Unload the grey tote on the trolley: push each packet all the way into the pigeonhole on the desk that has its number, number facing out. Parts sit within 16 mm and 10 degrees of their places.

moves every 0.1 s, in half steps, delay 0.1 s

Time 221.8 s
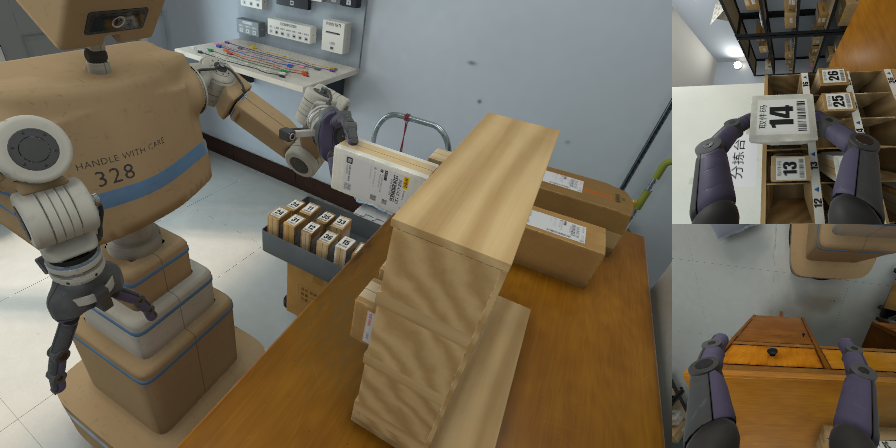C534 R430624343500600500549500587126t500426646i500574647e384546318 L515564384525500403501600500062t500539645i500460646e493609484

L579506454
L573508460
L562506466t500475494i500538489
L547500476t500491499i500514498
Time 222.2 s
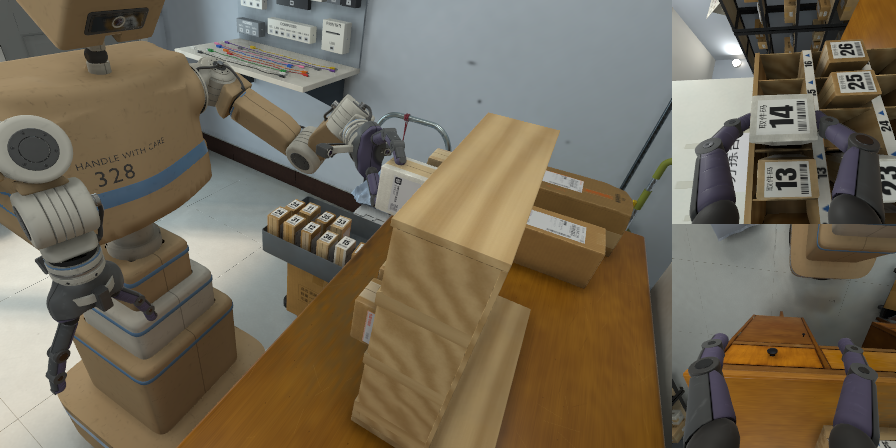C534 R430624342500600500549500587126t500426646i500574647e384546318 L531566374525499403501600500062t500539645i500460646e494603479

L530498483500498500500t500501500i500499500
L515496493t500503500i500497500
L506496498t500504500i500496500
Lt500507500i500494500
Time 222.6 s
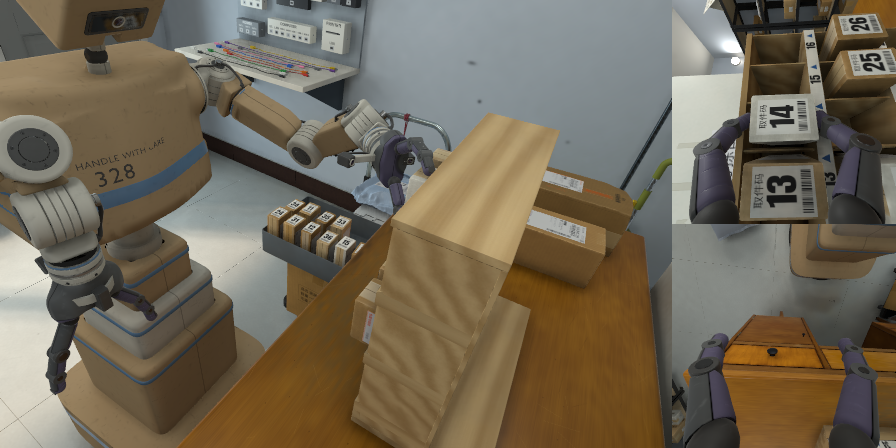C534 R430624343500600500549500587126t500426646i500574647e384546318 L538567370526499403501600500069t500543645i500457646e494598476

L497498503t500506500i500495500
L485498511t500503500i500497500
L471498520
L457502536499498503500
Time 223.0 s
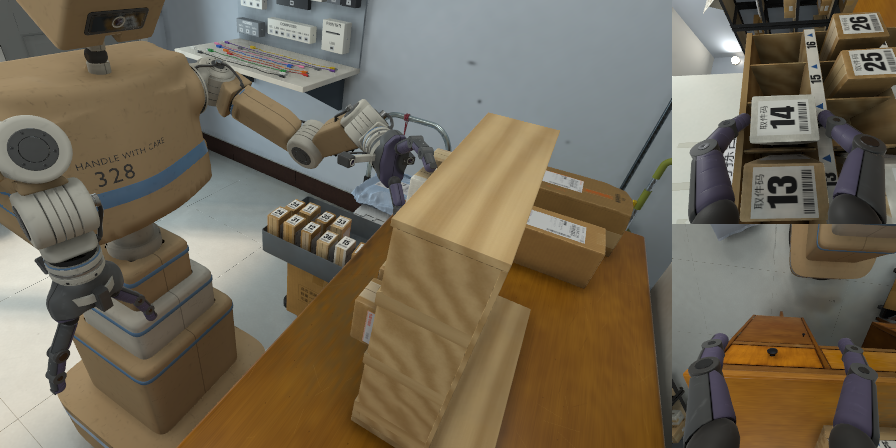C534 R430624342500600500549500587126t500426646i500574647e384546318 L538567370526500403501600500080t500549645i500452646e494599476

L449512549497498505500
L461530570496494512500
L481548587493488522500
L502560592490486527500
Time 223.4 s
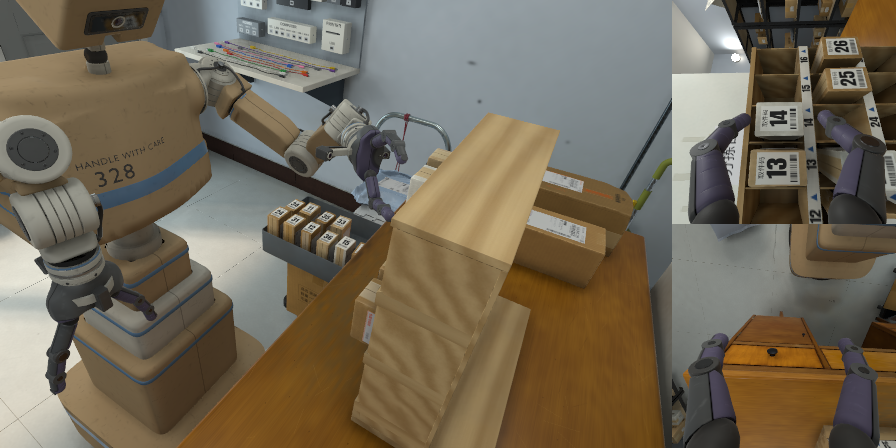C534 R430624342500600500549500587126t500426646i500574647e384546318 L529571382530499405494600498079t500548645i500452646e490613486

L510566592491484529500
L514566590491484529500
L516566590491484529500
L517568594491482529500
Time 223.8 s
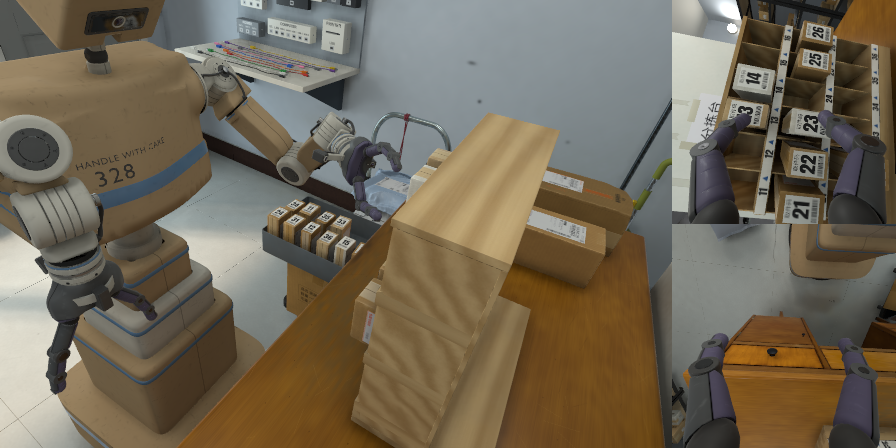C534 R430624343500600500549500587126t500426646i500574647e384546318 L531583398539500408478597491079t500548645i500452646e485623496

L516568592491482529500
L514568590491482530500
L512568591491482530500
L510568592491480530500
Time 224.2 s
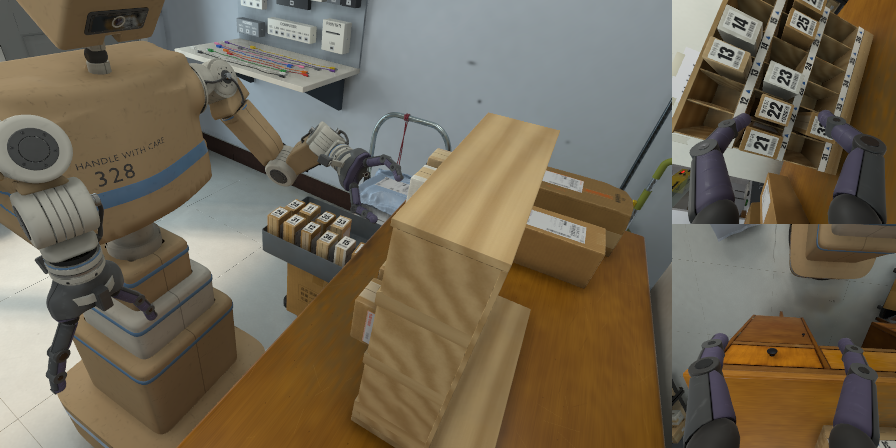C534 R430624343500600500549500587126t500426646i500574647e384546318 L535599419551505414458588479079t500548645i500452646e472634514

L509568590491480530500
L507566590493480530500
L506566593493478530500
L504566592493478530500
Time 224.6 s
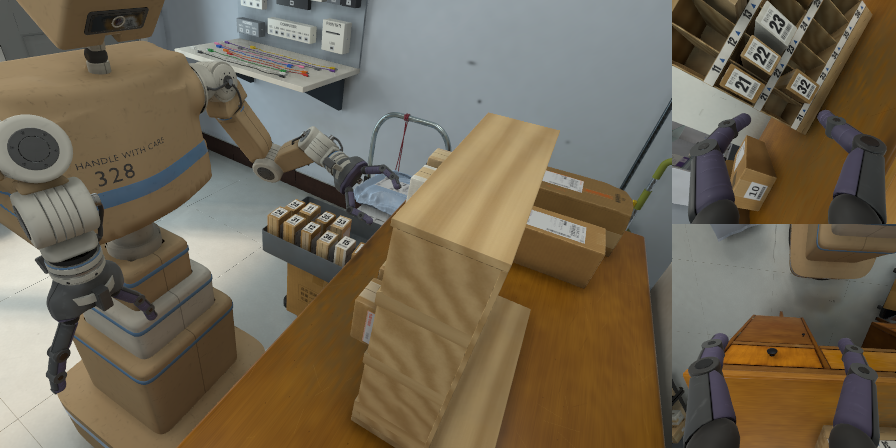C534 R430624343500600500549500587126t500426646i500574647e384546318 L537612436560511421445578470079t500548645i500452646e463637523

L503566590493478530500
L501566590493478530500
L499564589493478530500
L495564592495478529500
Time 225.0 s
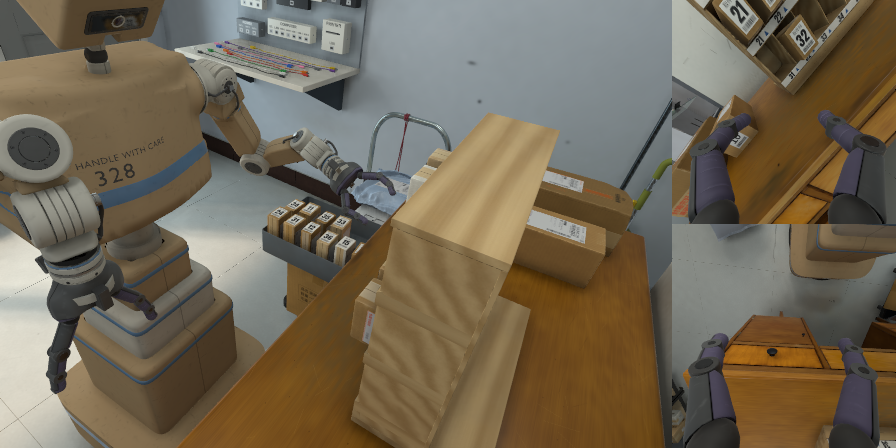C534 R430624343500600500549500587126t500426646i500574647e384546318 L538626454568521429436563457079t500548645i500452646e451638533

L493564591495478529500
L491564592495478529500
L488562591494478527500
L487562591494478527500
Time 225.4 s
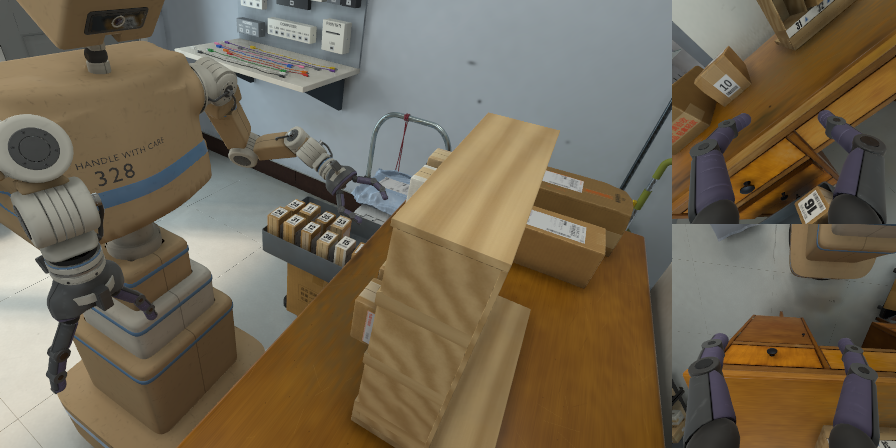C534 R430624343500600500549500587126t500426646i500574647e384546318 L537642476572534440431545443079t500548645i500452646e438636543

L482560591495478529500
L480560591495476529500
L480558589496476527500
L477560588496478527500
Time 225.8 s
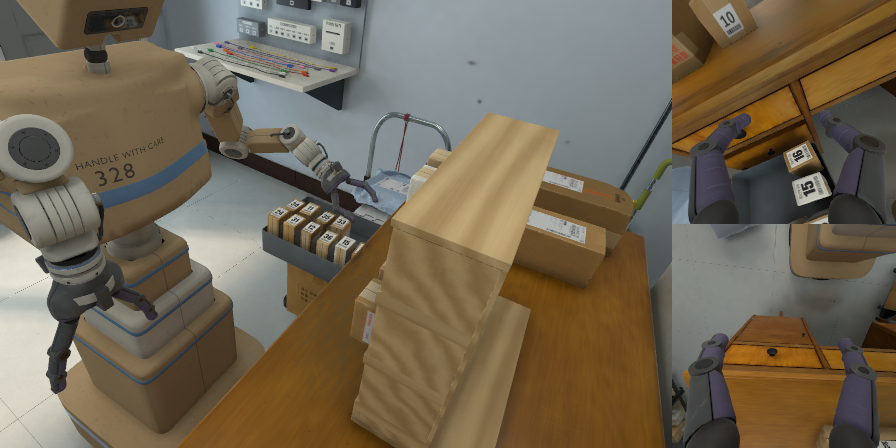C534 R430624343500600500549500587126t500426646i500574647e384546318 L534654493573545449433531432079t500548645i500452646e431633547

L475558589495478529500
L473556589495478529500
L471558590497476528500
L471556588496476527500
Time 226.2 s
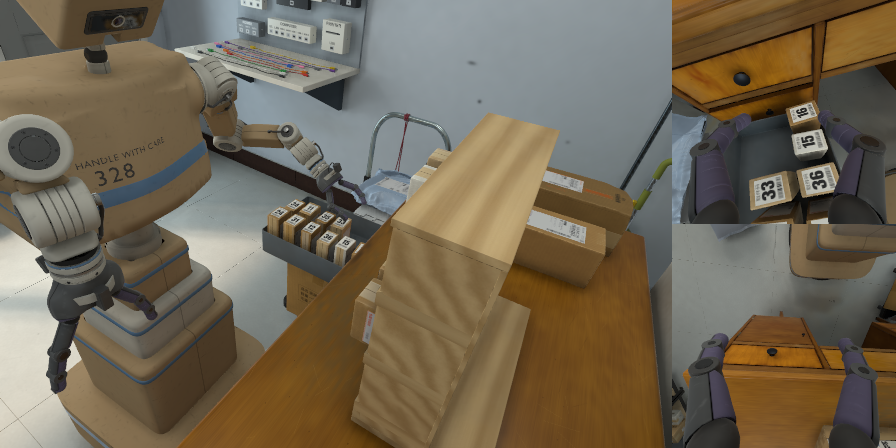C534 R430624343500600500549500587126t500426646i500574647e384546318 L529667512570558458440515421079t500548645i500452646e426629551

L473552583496478527500
L479542568497482522500
L483532550499486517500
L489518529499492509500
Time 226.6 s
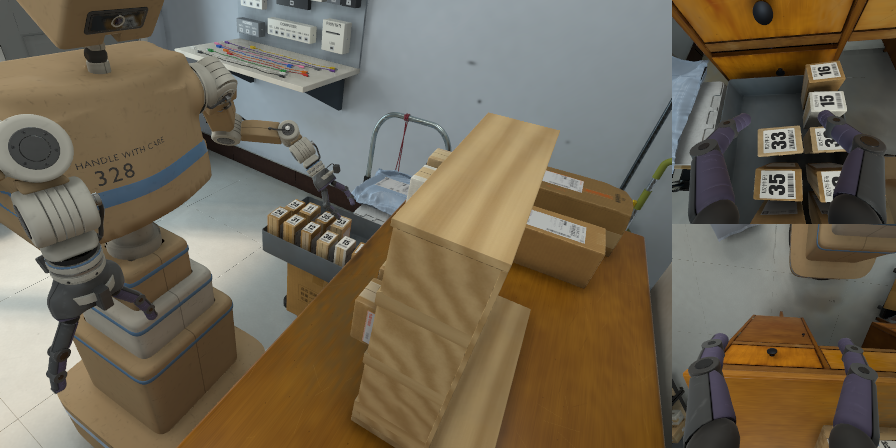C534 R430624343500600500549500587126t500426646i500574647e384546318 L523679530564570467452502412079t500548645i500452646e424626555

L494506513499496504500
L497498503
hold
hold
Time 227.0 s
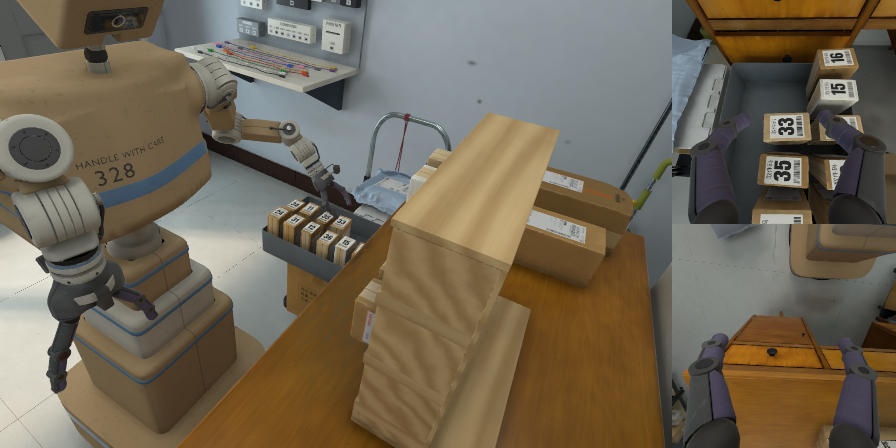C534 R430624343500600500549500587126t500426646i500574647e384546318 L522681533562572469455500411079t500548645i500452646e424625555

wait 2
L499498496
hold
L497496497
hold
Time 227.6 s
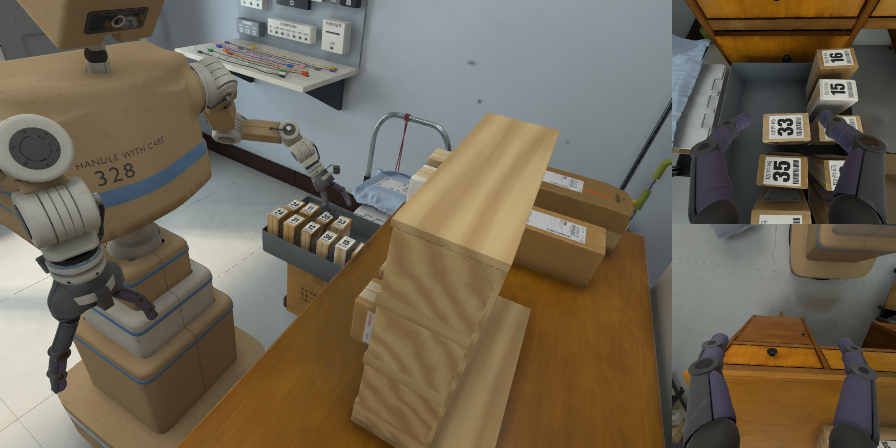C534 R430624343500600500549500587126t500426646i500574647e384546318 L522681533562572469455500411079t500548645i500452646e424626555

hold
L498520501
L498544501
L500560500
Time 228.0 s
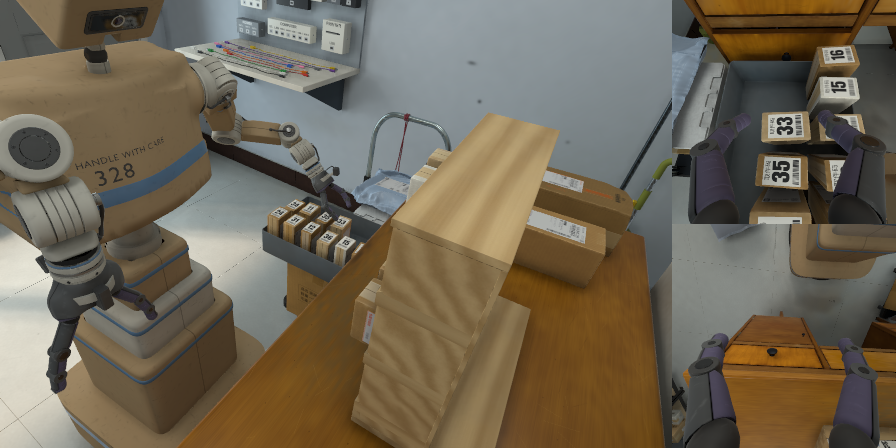C534 R430624343500600500549500587126t500426646i500574647e384546318 L522686533562572468455500411079t500548645i500452646e424627553

L500562500
L497554499
L496538499t500493500i500506500
L498520501t500487500i500512500
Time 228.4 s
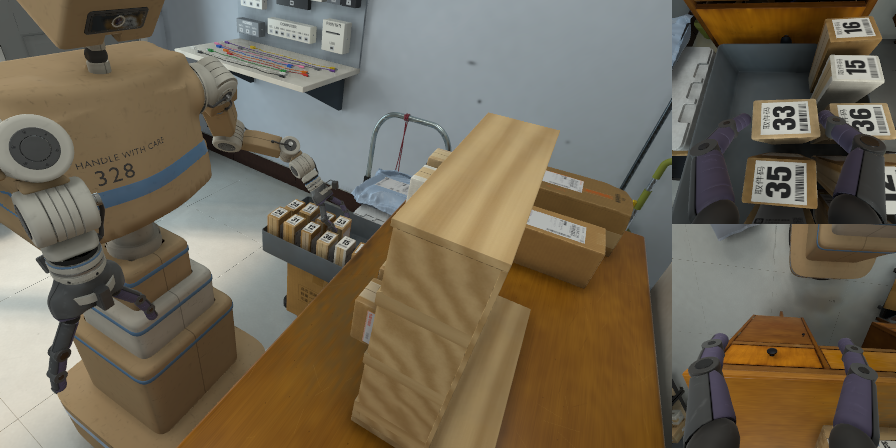C534 R430624343500600500549500587126t500426646i500574647e384546318 L522697532562572468455500411079t500548646i500453646e426630550

L498508501t500497500i500512500
Lt500495500i500509500
L498498501t500482498i500527496
L498484501t500468493i500543488
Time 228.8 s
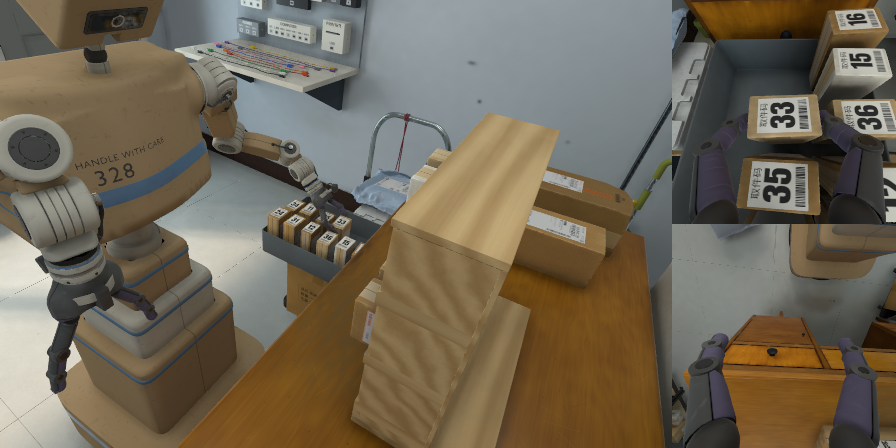C534 R430624343500600500549500587126t500426646i500574647e384546318 L522698532562571468455500411071t500545646i500457647e426631549

L498468501t500465491i500548484
L500442500t500464491i500549483
L499420498
L497396499t500466491
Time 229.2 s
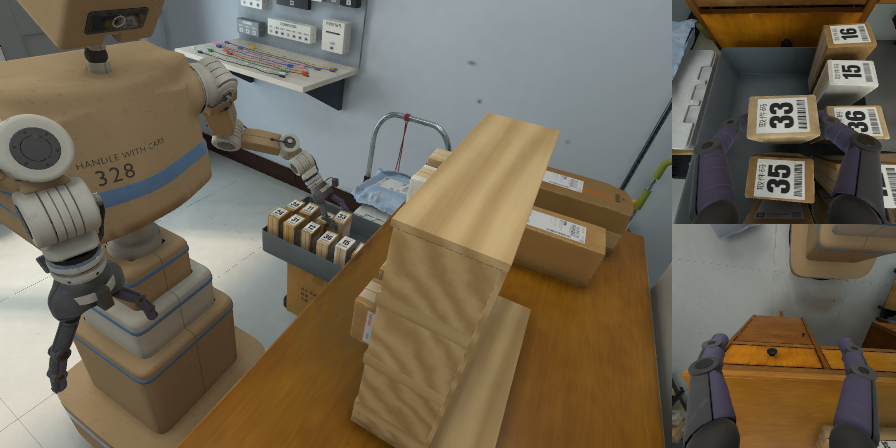C534 R430624343500600500549500587126t500426646i500574647e384546318 L522688533562572469455500411067t500541646i500457647e425628552

L497384499
L497380499
L499380498500502500500
L501388496502506493500
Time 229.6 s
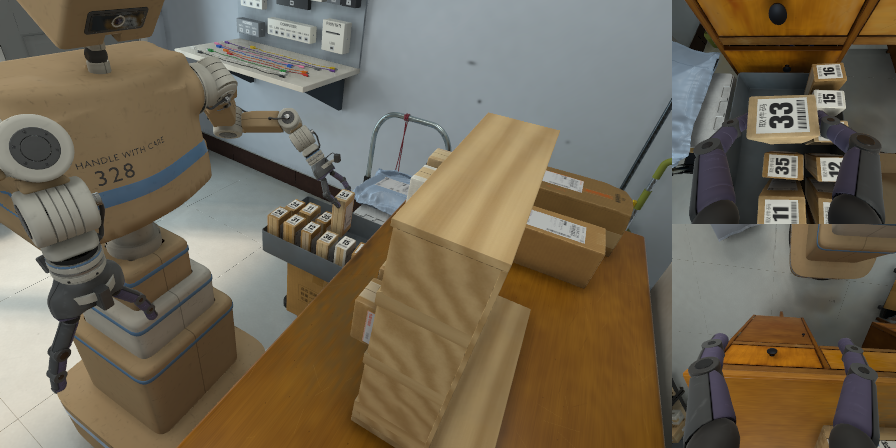C534 R430624343500600500549500587126t500426646i500574647e384546318 L522665532562572469455501411067t500541646i500457646e425620560

L502396493504512488500
L501418491508518480500
L502434487510524473500
L499448485509526470500
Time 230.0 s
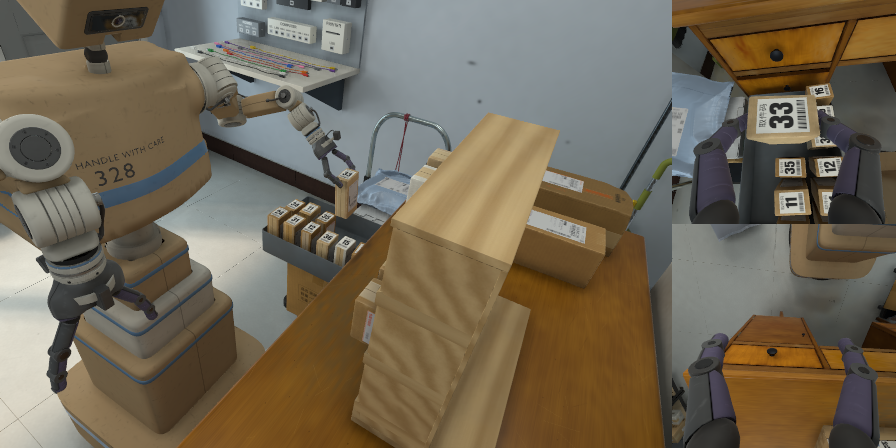C534 R430624343500600500549500587126t500426646i500574647e384546318 L523649531566567466447510415067t500541646i500457647e426615563

L499452484511526469500
L500458481511526469500
L499458477511526469500
L498460475511524469500
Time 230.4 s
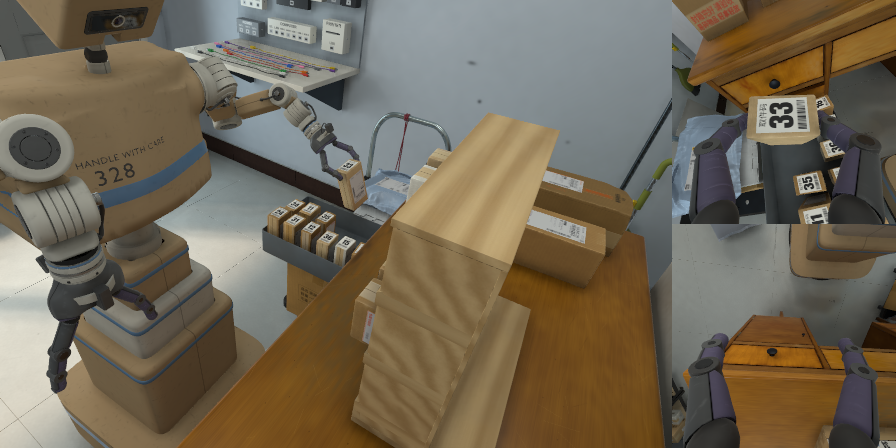C534 R430624343500600500549500587126t500426646i500574647e384546318 L523640527572554458437528428067t500541646i500457647e422617562

L499462473511524469500
L500460468510524467500
L499460465510524467500
L499460460510524467500
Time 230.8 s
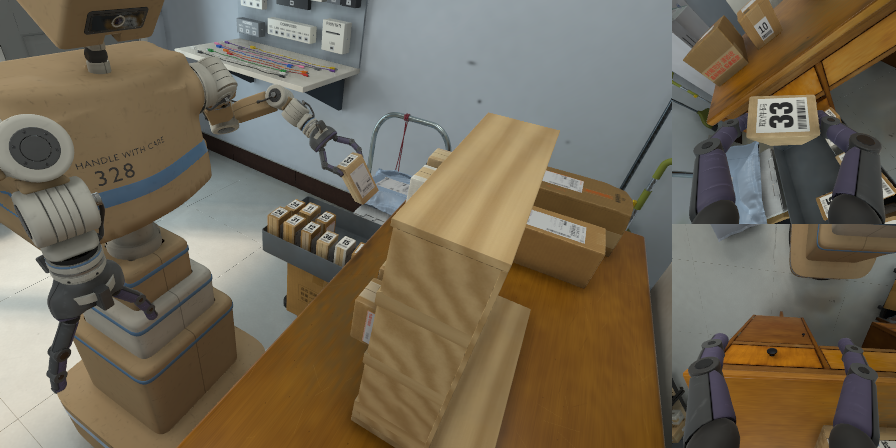C534 R430624343500600500549500587126t500426646i500574647e384546318 L523632521575542449434548442067t500541646i500457647e420620560

L498462456508524468500
L498462450507524466500
L497464446506522466500
L495468442506522466500
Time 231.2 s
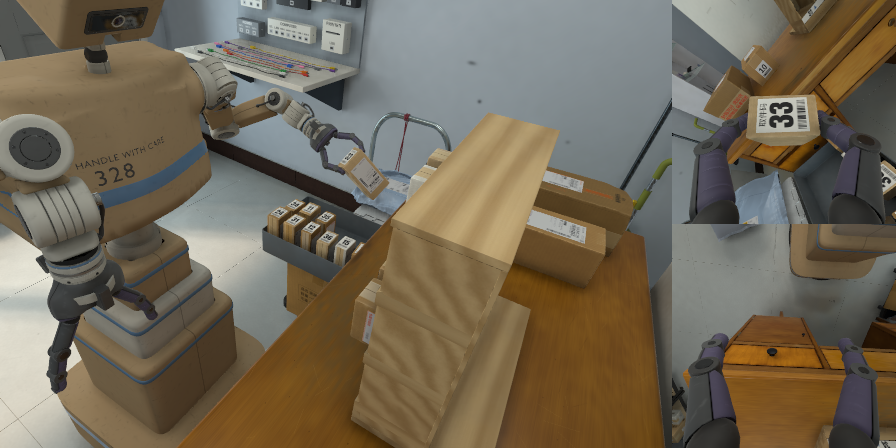C534 R430624343500600500549500587126t500426646i500574647e384546318 L523625511574528439439566456067t500541646i500457647e420623557

L493470437506524466500
L493472430506524466500
L493476424506524466500
L491484412506524466500
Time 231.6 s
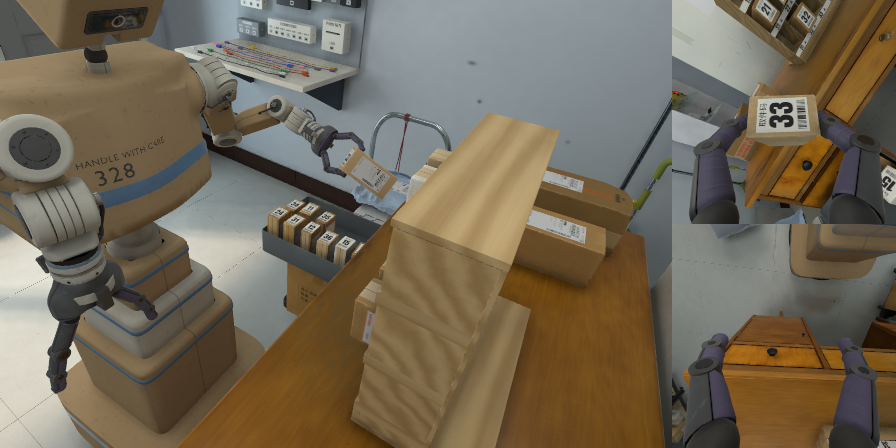C534 R430624343500600500549500587126t500426646i500574647e384546318 L523619497568514428450581468067t500541646i500457647e423627553

L489490405506522466500
L484498396506522468500
L482504392507522470500
L481510388508520474500
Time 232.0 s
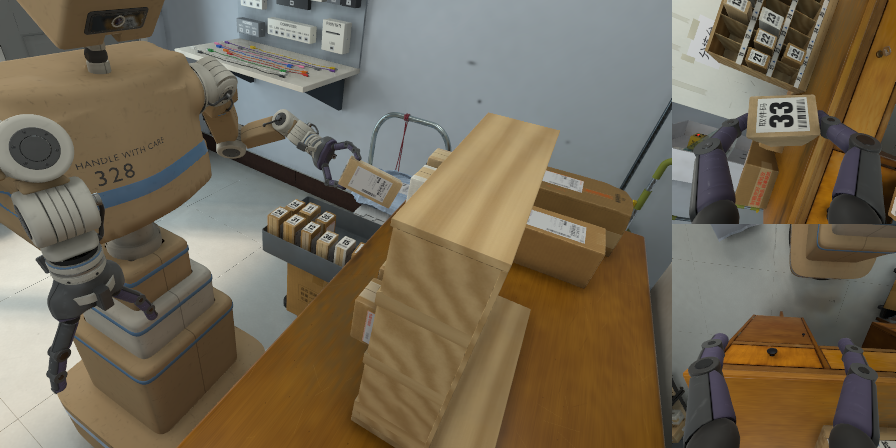C534 R430624343500600500549500587126t500426646i500574647e384546318 L520618477557502418466592479067t500541646i500457647e429633547

L481512388507518477500
L478512385507518478500
L478512385508516480500
L479510387509516482500
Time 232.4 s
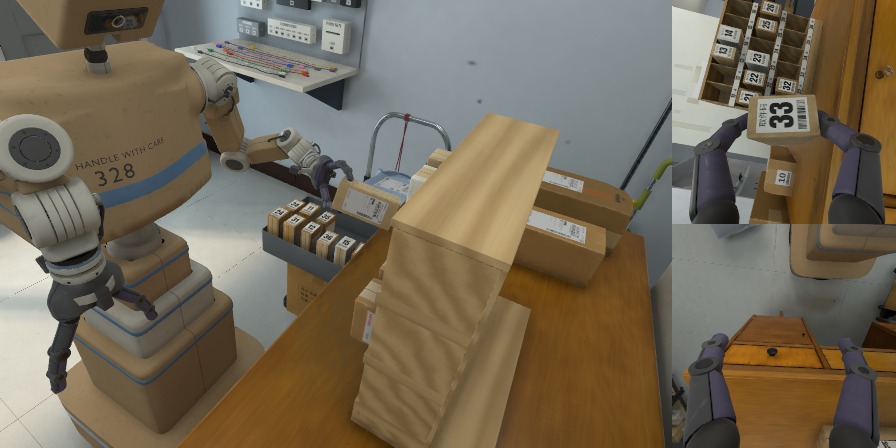C534 R430624343500600500549500587126t500426646i500574647e384546318 L516621450545498411482598488067t500541646i500457647e437641534

L479506387509516482500e540522431
L479502387509516482500
L478500385508516485500
L479498389508514487500
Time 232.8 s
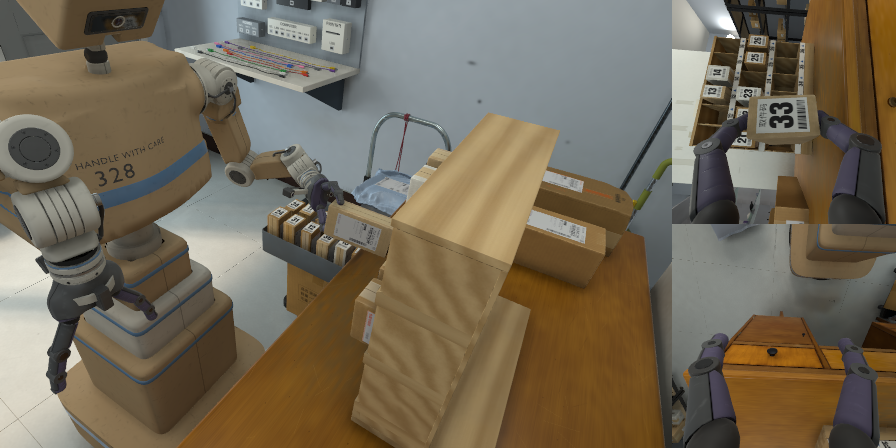C534 R430624343500600500549500587126t500426646i500574647e384546318 L512622426534497406493600495067t500541646i500457647e445644520

L482494396509514489500
L486492416508510491500
L491492437506508494500
L495496468
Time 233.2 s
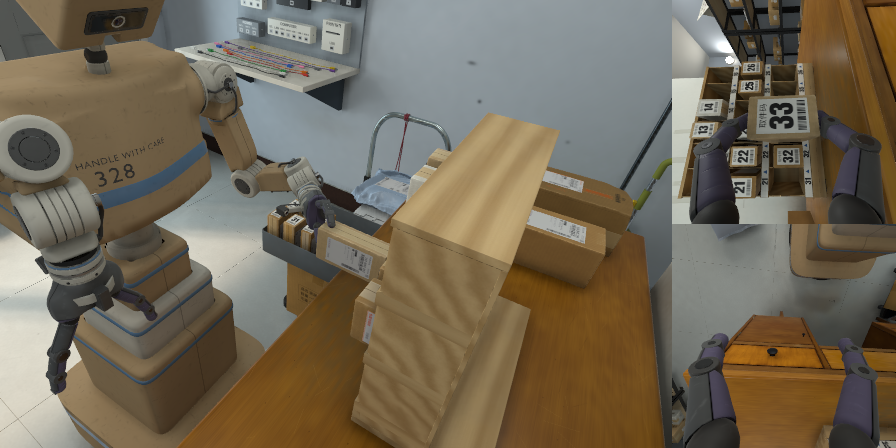C534 R430624343500600500549500587126t500426646i500574647e384546318 L509621409528499404499600499067t500541646i500457647e451645510

hold
hold
hold
hold
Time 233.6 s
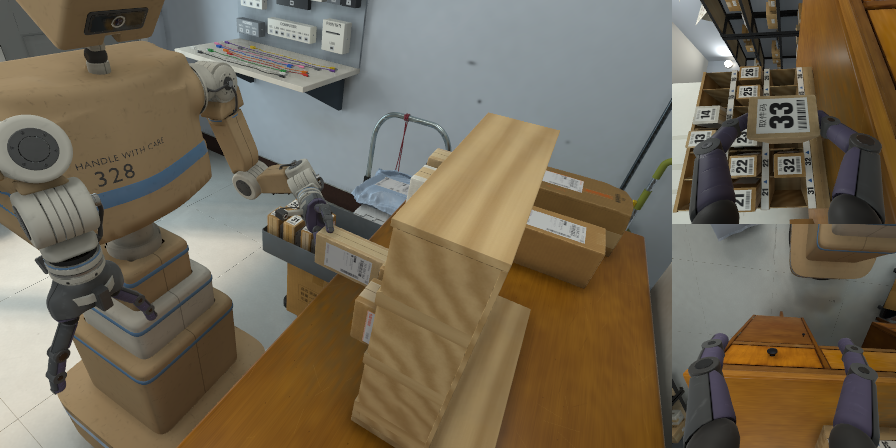C534 R430624343500600500549500587126t500426646i500574647e384546318 L509621406526500404500600501067t500541646i500457647e453644507

hold
L499498504
hold
hold
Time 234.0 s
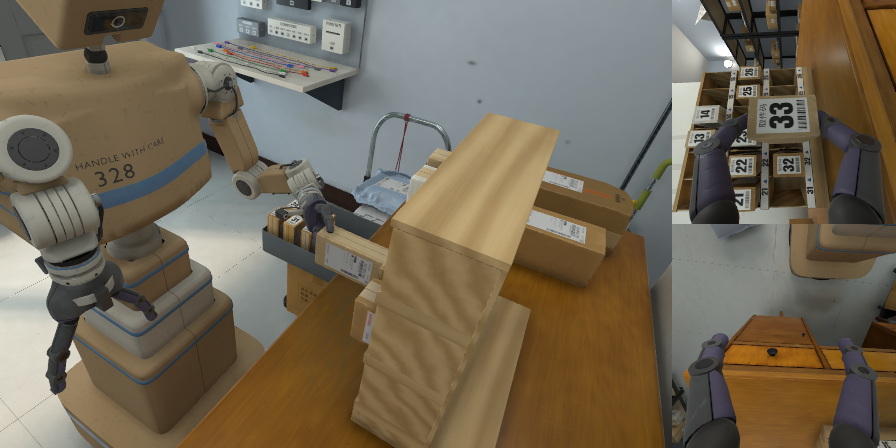C534 R430624343500600500549500587126t500426646i500574647e384546318 L509621407526501404500600501067t500541646i500457647e452644507

hold
L518494492499500498500
L538494481
L552494472
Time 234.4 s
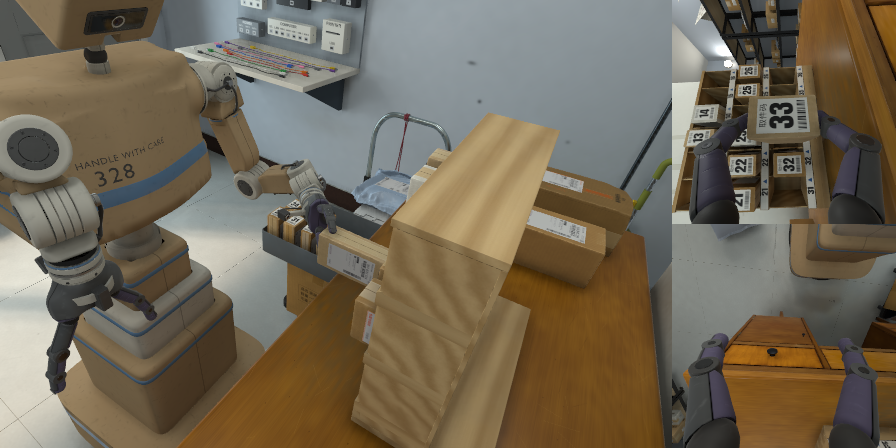C534 R430624343500600500549500587126t500426646i500574647e384546318 L511621406526500404501600500067t500541646i500457647e454644506

L557494468497500499500
L564494464
L571496459
L580500456
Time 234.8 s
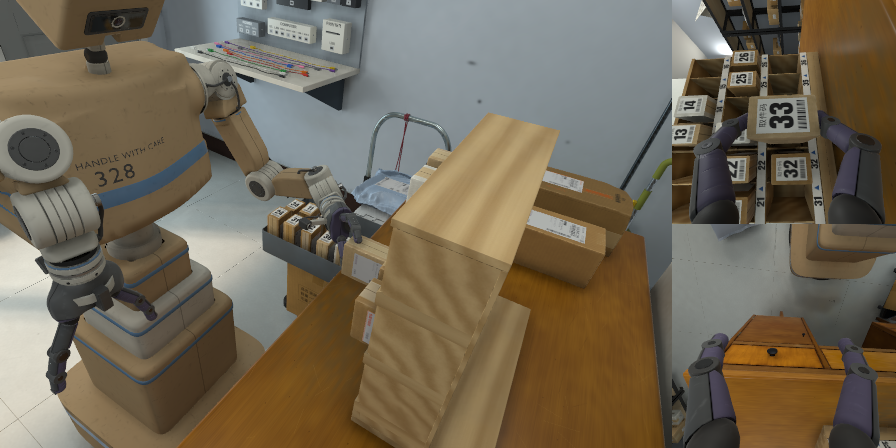C534 R430624343500600500549500587126t500426646i500574647e384546318 L524620398526499403501600499067t500541646i500457647e463640500

L582502455
L573502460
L562502464t500474495i500539490
L546500474t500491499i500514499
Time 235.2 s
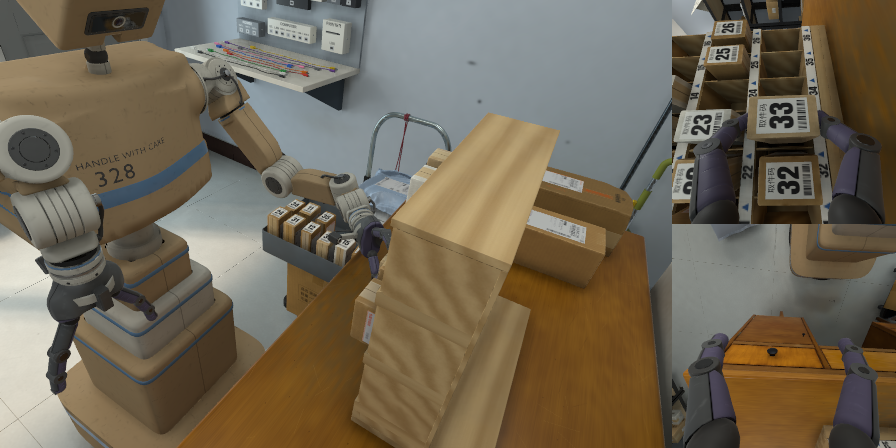C534 R430624343500600500549500587126t500426646i500574647e384546318 L541622388526499403501600499068t500541646i500457647e479628489

L532498483t500501500i500499500
L516496492t500503500i500497500
L506496498t500504500i500495500
Lt500507500i500493500
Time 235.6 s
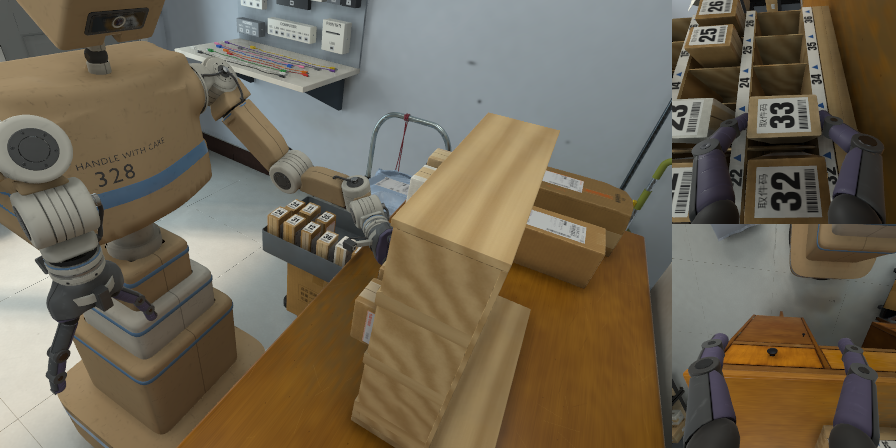C534 R430624343500600500549500587126t500426646i500574647e384546318 L546622385526499403501600499074t500545646i500455647e482623486

L497496503t500507500i500495500
L484496510t500503500i500498500
L470496518
L451496531501500502500
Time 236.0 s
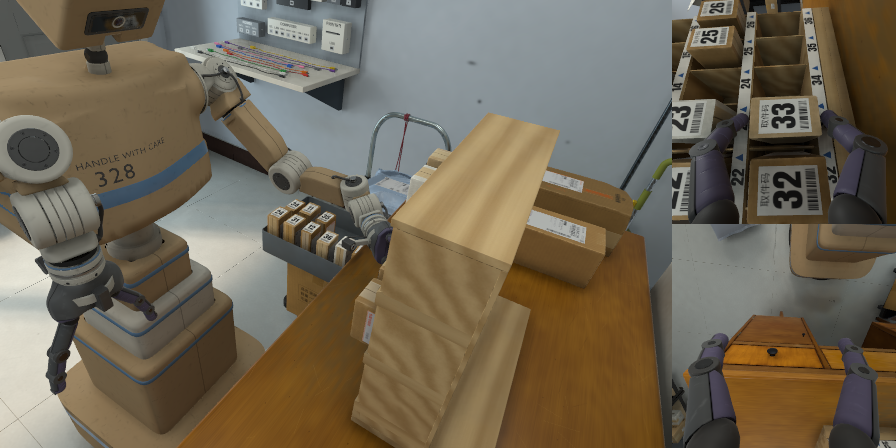C534 R430624343500600500549500587126t500426646i500574647e384546318 L543622387526499404501600500085t500551646i500450647e480626487

L438492542499498503500
L428486560496494508500e429562539
L426480576492488515500t500497501
L431486589488484521500t500498501i500502500
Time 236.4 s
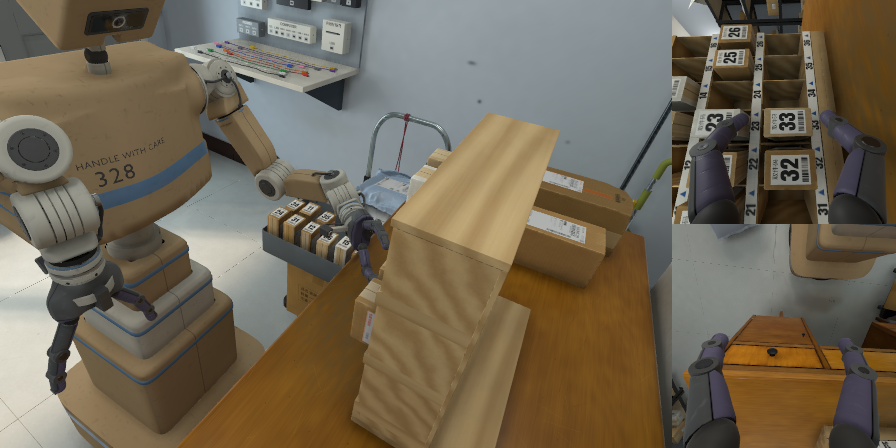C534 R430624343500600500549500587126t500426646i500574647e384546318 L530620398531500405495600498084t500550646i500450647e466638496

L442494596486480526500t500499500
L456508595484480529500
L466518594484480529500
L476526592484480529500
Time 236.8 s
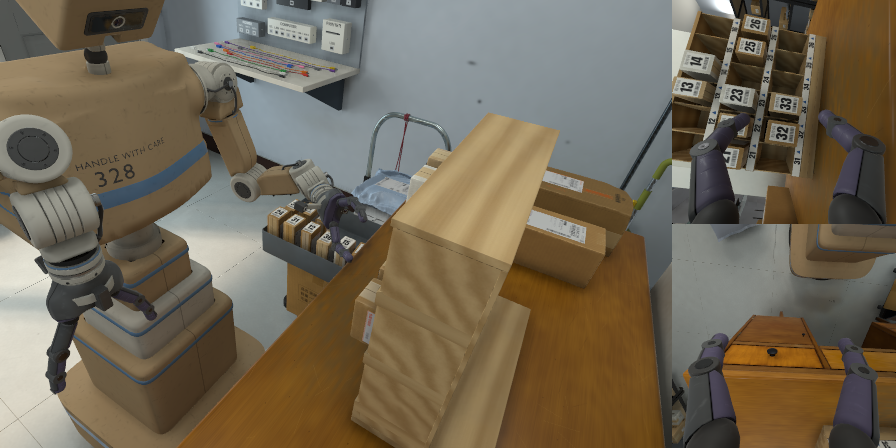C534 R430624343500600500549500587126t500426646i500574647e384546318 L521620415543499410479597489081t500549646i500451647e452645504

L483532592485480530500
L487538593488480532500
L489542592488480532500
L492546594488480534500
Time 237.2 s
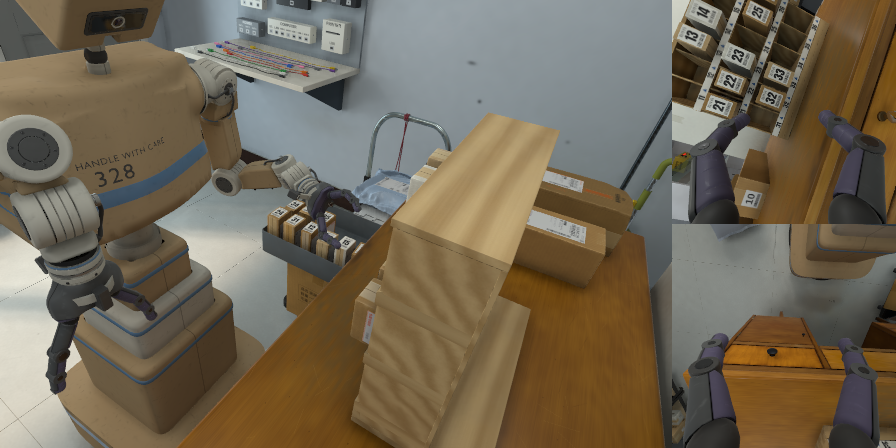C534 R430624343500600500549500587126t500426646i500574647e384546318 L518629436557502418459588475081t500549646i500451647e432647516

L492552596488480534500
L493554597489480531500
L490552596491480530500e444484529
L490552596492480532500
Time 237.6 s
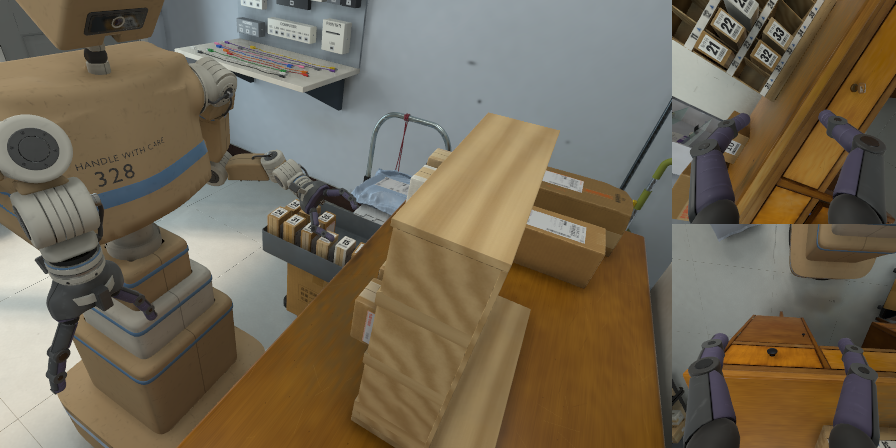C534 R430624343500600500549500587126t500426646i500574647e384546318 L517639454565509425446576463081t500549646i500451647e422645522

L488554597492480532500
L490552594493482530500
L487552599493480530500
L487550599494480532500
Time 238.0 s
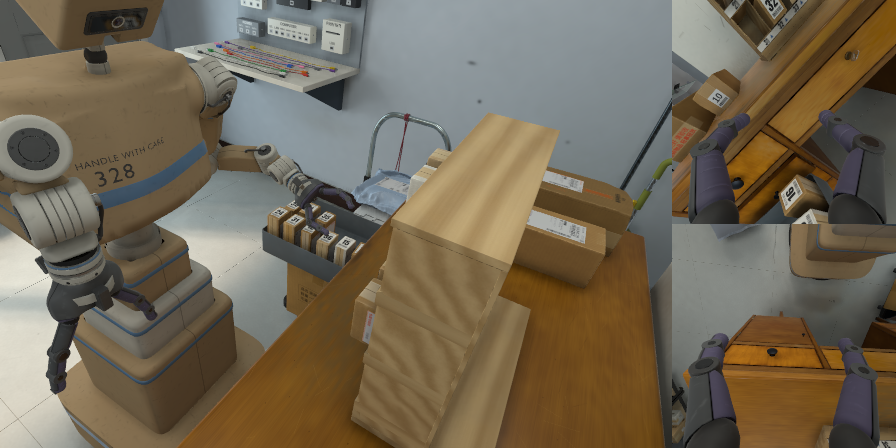C534 R430624343500600500549500587126t500426646i500574647e384546318 L515650474571521433437561452081t500549646i500451647e412640529

L487548597494480532500
L487546599494480532500
L487542597494480532500
L487542597494480534500
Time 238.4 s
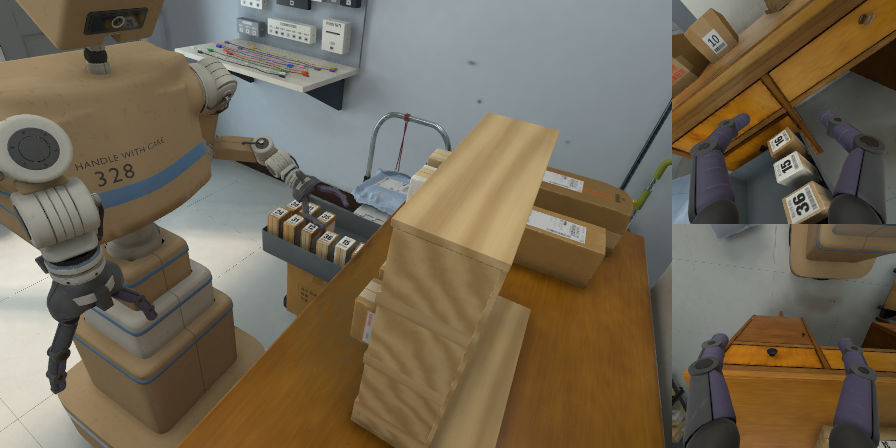C534 R430624343500600500549500587126t500426646i500574647e384546318 L512662497574537443432540438081t500549646i500451647e406633539

L487540593496480533500
L490538594496478533500
L491538592496478533500
L491538592496478533500
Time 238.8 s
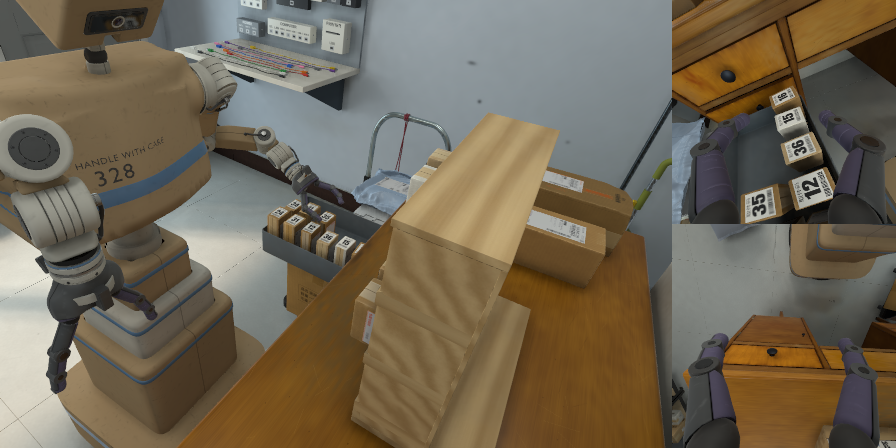C534 R430624343500600500549500587126t500426646i500574647e384546318 L510670514571550451434524429081t500549646i500451647e406629545

L492538589496478533500
L493538587496478533500
L496536582498480530500
L498530568498484526500
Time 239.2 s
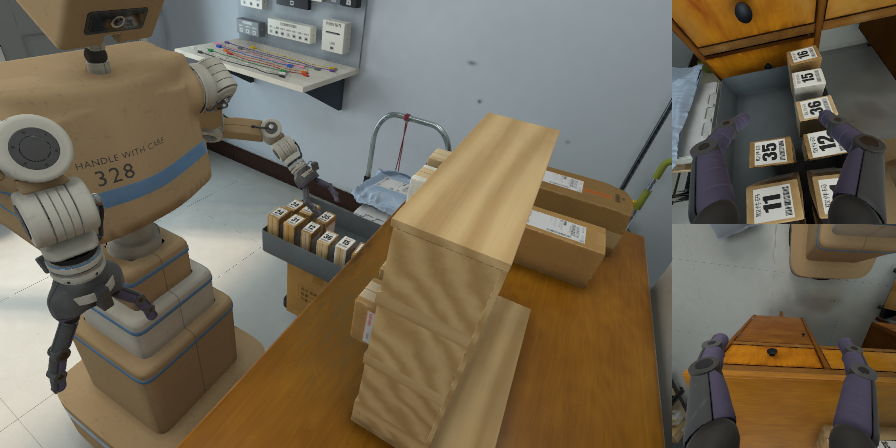C534 R430624343500600500549500587126t500426646i500574647e384546318 L509679532565564459442507419081t500549646i500451647e410624552

L498522551500488519500
L498512530501492510500
hold
L499498503501500502500
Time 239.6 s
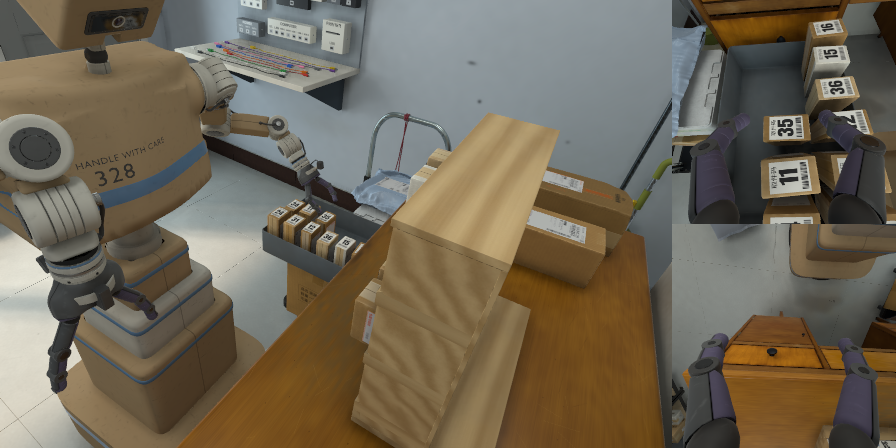C534 R430624343500600500549500587126t500426646i500574647e384546318 L509683542560571464448501415081t500549646i500451647e415622557

hold
hold
L497498499
L497500499
L497518499
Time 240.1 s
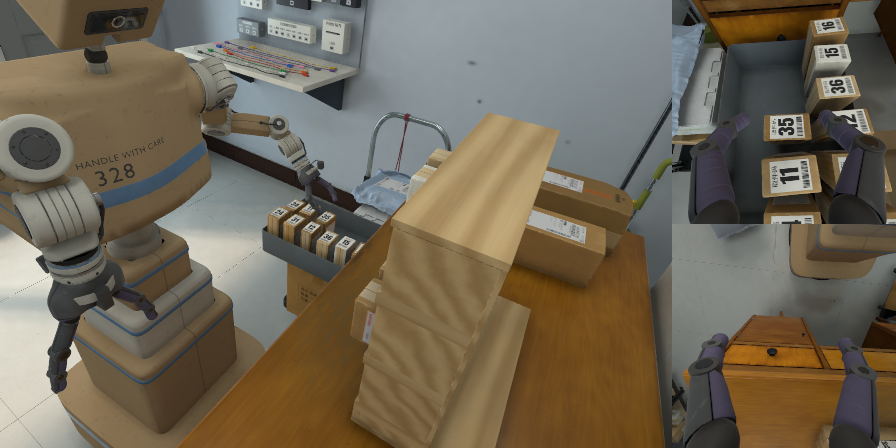C534 R430624343500600500549500587126t500426646i500574647e384546318 L509684542559572464447500415081t500549646i500451647e415621557

L500540500
L500556500
L498560501
L498550501
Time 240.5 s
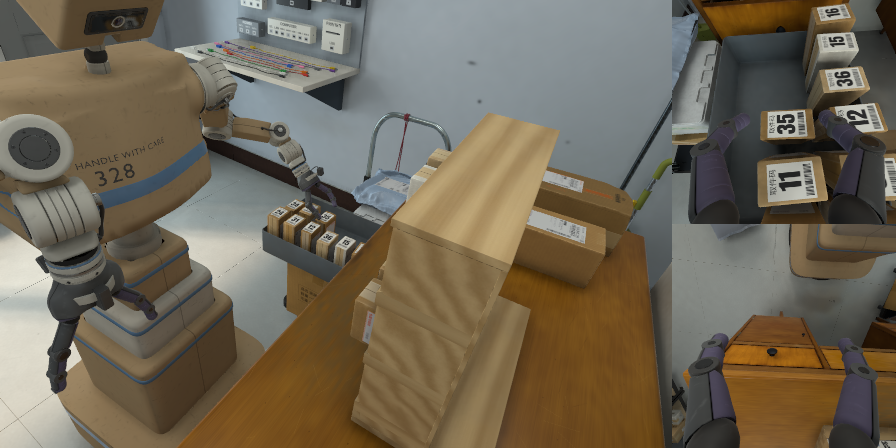C534 R430624343500600500549500587126t500426646i500574647e384546318 L509693542559572463447500415081t500549646i500451647e418625554

L498536501t500495500i500506500
L497520499t500489500i500512500
L497508497t500501500i500512500
Lt500503500i500501500
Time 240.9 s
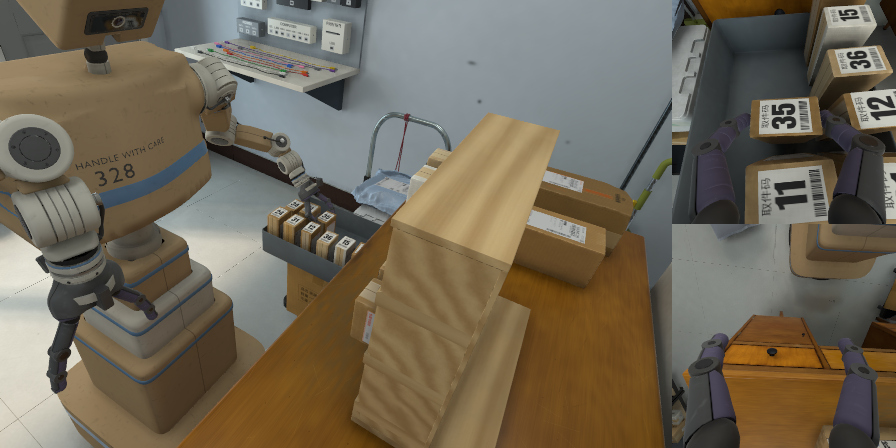C534 R430624343500600500549500587126t500426646i500574647e384546318 L509700542560571463447500415072t500545646i500456647e420627553

L497496499t500489500i500517498
L497484499t500473496i500533492
L498468501t500466493i500547484
L498442501
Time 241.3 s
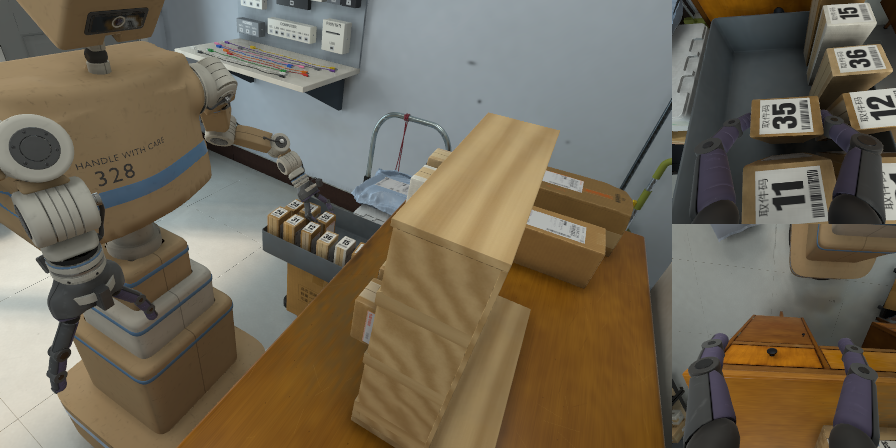C534 R430624343500600500549500587126t500426646i500574647e384546318 L509699542559572464447501415070t500545646i500459647e419627553

L498420501t500466492i500550481
L498402501
L500386500
L500380500
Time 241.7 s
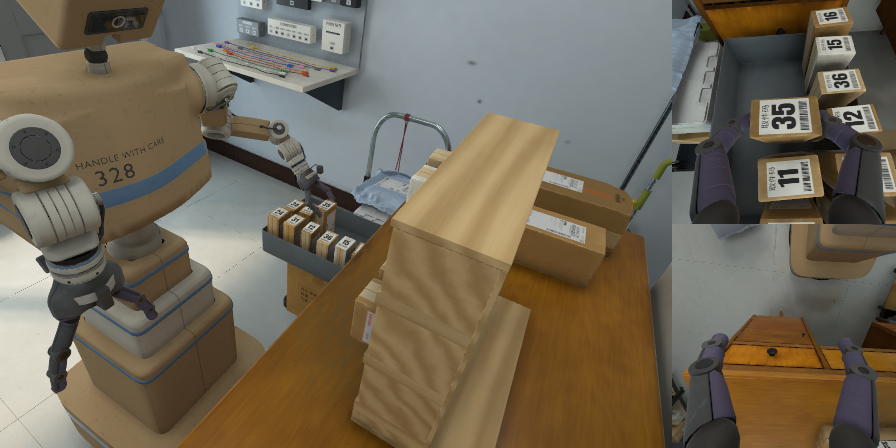C534 R430624343500600500549500587126t500426646i500574647e384546318 L509682542559572464448501415068t500544646i500460647e414620558

L499382498499502498500
L504390488498508494500
L510402473499518490500
L516424459499528485500
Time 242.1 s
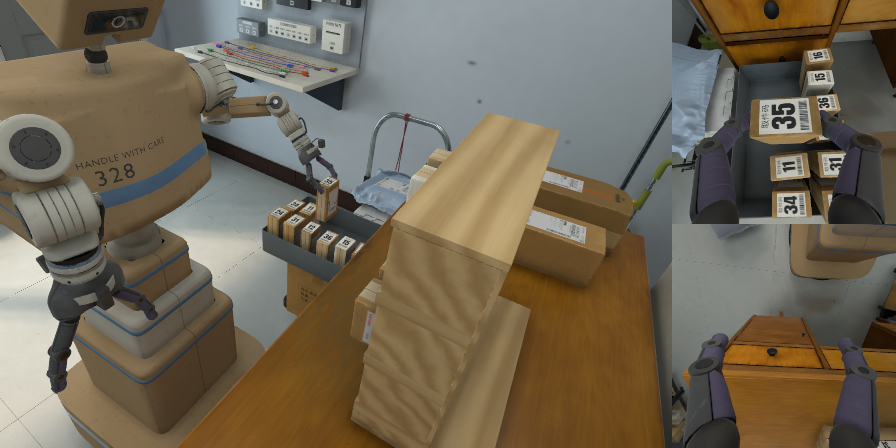C534 R430624343500600500549500587126t500426646i500574647e384546318 L509661541560571463446502416068t500544646i500460646e414613563

L519442451501534483500
L520456447502536480500
L517462446500536481500
L513466445499536479500
